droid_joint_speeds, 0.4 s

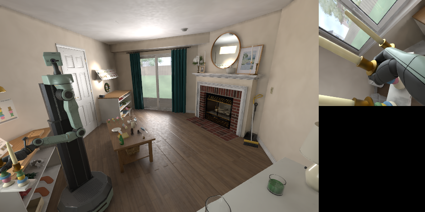R joints 85 -11 117 35 -34 63, 249 -516 263, 87 -48 -9, -48 -85 -22, 0, tips 18 51 146, 30 67 148, 7 66 148, -14 53 68. Torso joints 685. Base. Camera 1498 -497 853, -55 78 -29, 82 57 -4

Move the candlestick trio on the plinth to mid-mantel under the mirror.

[0.00, 0.00, 0.00, 0.01, 0.00, 0.00, 1.00, 0.000, 0.000, 0.000, 0.000, 0.000, 0.000, 0.000, 0.000, 0.000, 0.000, 0.000, 0.000, 0.000, 0.036, 0.001, 0.125]
